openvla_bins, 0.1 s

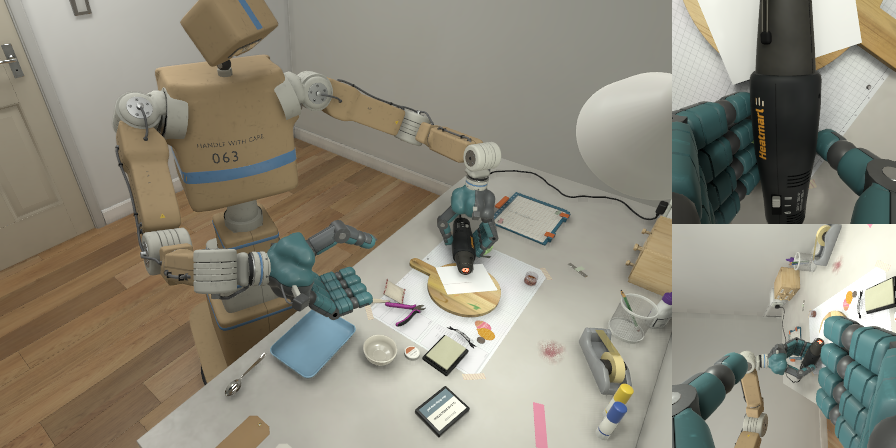R 41 78 848, 92 0 39, -19 88 44, 75, tips 0 -52 180, 43 49 184, 14 49 184, -14 49 184, -43 49 184. L 380 46 1305, -2 84 54, -98 -11 14, 57, tips 0 44 180, 43 -39 184, 14 -39 184, -14 -39 184, -43 -39 184. Camera 1605, 0 -81 -59

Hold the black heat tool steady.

128 128 128 128 128 128 124 128 128 128 128 128 128 128 128 128 128 128 128 128 128 128 128 125 126 128 128 128 69 128 128 128 128 128 128 128 128 128 128 128 128 128 128 128
